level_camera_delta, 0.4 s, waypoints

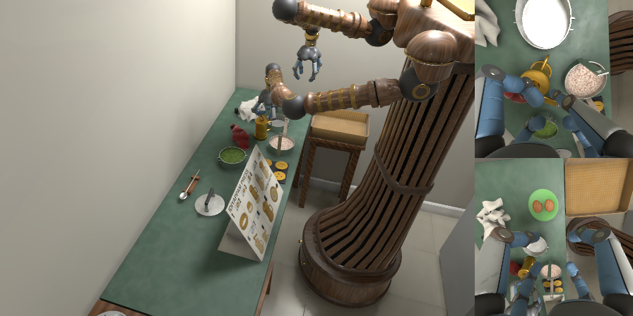R 404 937 1856, 0 100 0, 38 0 -92, 83, tips 0 -51 179, 51 0 179, 0 51 179, -51 0 179. L 184 1085 1633, -1 100 1, 99 1 16, 16, tips 0 1 180, 35 0 132, 0 -34 132, -34 0 132. Base. Camera 1246, 1 65 76, 100 -1 0

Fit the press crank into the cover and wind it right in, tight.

R500500500500500500499t500501500i500500500m501500500r500500500 L432504523499497499501t500501500i500500500m500500500r501500501 B500500500
